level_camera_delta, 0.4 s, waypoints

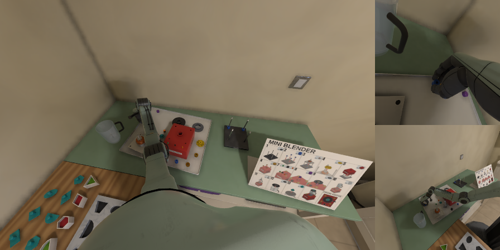R -356 718 657, 2 100 -2, -65 3 76, 13, tips 20 41 148, 31 72 150, 8 73 149, -13 50 69. Base. Head -29 49. Camera 773, 0 76 65, 100 0 0

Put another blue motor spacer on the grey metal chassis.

R501487500500501500487t500507498i500495498m500497499r500501499 B500500500
